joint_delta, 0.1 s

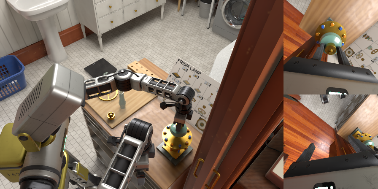R joints 134 30 -103 95 -52 97 -117, 388 -110 399, 0 0 -100, 0 100 0, 110. L joints 94 18 -83 53 -92 99 -168, 583 149 238, 0 0 -100, 39 92 0, 42. Torso joints 445. Base. Camera 378 -453 1151, 3 66 -75, 100 -5 0

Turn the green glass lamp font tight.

L500497501494499500622500 B500500500
